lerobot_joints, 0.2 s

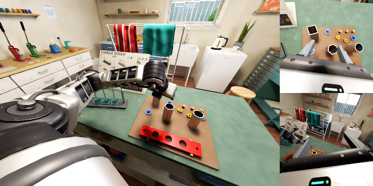R joints 53 56 -3 137 -102 64 3, 394 -161 457, 74 66 -7, 63 -66 40, 110. L joints 62 53 -57 132 -135 97 69, 456 206 174, 63 6 -77, 9 -100 -1, 75. Torso joints 433. Base. Head 41 38. Camera 105 57 460, 60 52 -61, 66 -75 0
{"right_j1.pos": 53.2, "right_j2.pos": 56.3, "right_j3.pos": -2.6, "right_j4.pos": 137.2, "right_j5.pos": -101.6, "right_j6.pos": 64.1, "right_j7.pos": 2.6, "right_grip.pos": 100, "left_j1.pos": 62.3, "left_j2.pos": 52.9, "left_j3.pos": -57.1, "left_j4.pos": 131.8, "left_j5.pos": -134.8, "left_j6.pos": 97.3, "left_j7.pos": 69.1, "left_grip.pos": 68, "t1.pos": 433.4, "forward.pos": 0.0, "left.pos": 0.0, "turn_left.pos": 0.0, "pan.pos": 41.2, "tilt.pos": 37.6}

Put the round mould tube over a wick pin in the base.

{"right_j1.pos": 53.1, "right_j2.pos": 56.2, "right_j3.pos": -2.5, "right_j4.pos": 137.3, "right_j5.pos": -101.6, "right_j6.pos": 64.0, "right_j7.pos": 2.6, "right_grip.pos": 100, "left_j1.pos": 63.8, "left_j2.pos": 43.3, "left_j3.pos": -60.2, "left_j4.pos": 126.5, "left_j5.pos": -137.5, "left_j6.pos": 97.3, "left_j7.pos": 67.3, "left_grip.pos": 68, "t1.pos": 433.5, "forward.pos": 0.0, "left.pos": 0.0, "turn_left.pos": 0.0, "pan.pos": 41.1, "tilt.pos": 37.6}
